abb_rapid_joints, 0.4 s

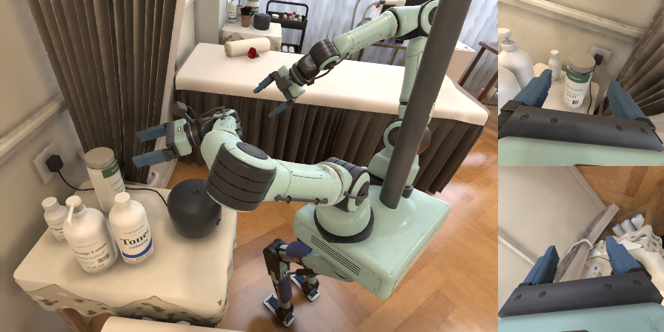R joints 6 9 58 123 115 -35 169, 297 76 230, 52 38 -77, -82 -6 -57, 80. L joints 94 43 100 133 -142 94 -68, 318 485 204, 48 83 -28, 87 -50 0, 94. Torso joints 247. Camera -259 677 648, 54 -54 -65, -65 -75 9
T_ROB_R: MoveAbsJ [6.1,9.1,57.8,123.1,115.4,-35.0,169.1], vmax, fine, tool0;
T_ROB_R: g_MoveTo 80.2;
T_ROB_L: MoveAbsJ [94.5,42.8,100.4,133.0,-141.5,94.2,-67.7], vmax, fine, tool0;
T_ROB_L: g_MoveTo 94.0;
Set_torso [247.1];

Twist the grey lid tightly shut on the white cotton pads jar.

T_ROB_R: MoveAbsJ [6.2,9.0,57.9,123.0,115.5,-35.1,169.0], vmax, fine, tool0;
T_ROB_L: MoveAbsJ [95.0,41.5,101.8,133.8,-139.7,94.7,-67.1], vmax, fine, tool0;
